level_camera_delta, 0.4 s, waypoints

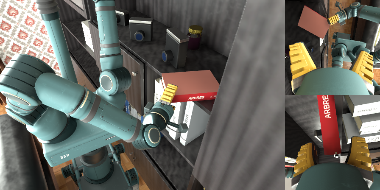R 99 472 524, 49 0 87, 0 100 0, 69. L 28 148 592, 14 96 -23, -89 2 -46, 87. Camera 851, -1 66 75, 100 1 0

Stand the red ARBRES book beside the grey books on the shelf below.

R514500525500500500499 L500500500500500500501
